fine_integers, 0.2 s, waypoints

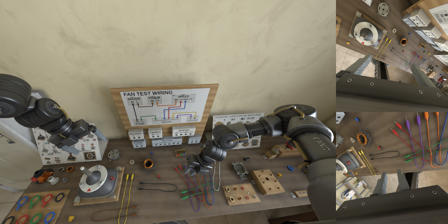R 355 -133 234, -6 42 -90, -14 -90 -41, 28. L 423 309 438, 7 -22 -97, 33 -91 23, 110. Base. Camera 134 -6 864, 74 -6 -67, -7 -100 0
35480,-13277,23361,-27008,1700,1185,2782,42307,30860,43791,28641,4996,395,11000,0,0,0

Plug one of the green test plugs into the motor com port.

34574,-13550,20026,-26167,5536,2145,2782,41642,32634,42472,27495,8993,5,11000,16,0,-1
